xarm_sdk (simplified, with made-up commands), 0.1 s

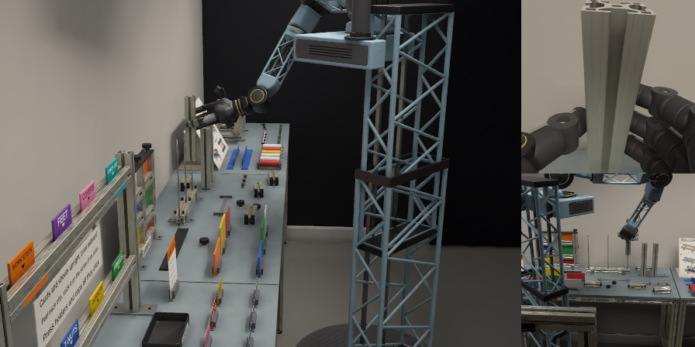R 748 190 1089, 70 63 -33, 67 -74 1, 30, tips 0 -28 175, 30 26 178, 0 25 177, -30 26 178. Base. Camera -1246 1717 1621, 70 -66 -28, -69 -73 1
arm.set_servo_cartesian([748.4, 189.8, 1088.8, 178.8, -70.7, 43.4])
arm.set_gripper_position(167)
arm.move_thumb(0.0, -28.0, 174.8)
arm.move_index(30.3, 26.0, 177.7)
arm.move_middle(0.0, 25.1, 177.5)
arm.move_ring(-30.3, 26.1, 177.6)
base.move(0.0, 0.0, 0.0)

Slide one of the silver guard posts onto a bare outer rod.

arm.set_servo_cartesian([747.9, 189.0, 1042.7, 178.8, -70.5, 43.2])
arm.set_gripper_position(83)
arm.move_thumb(0.0, 0.0, 163.7)
arm.move_index(30.3, 9.3, 172.4)
arm.move_middle(0.0, 11.0, 173.3)
arm.move_ring(-30.3, 8.2, 171.6)
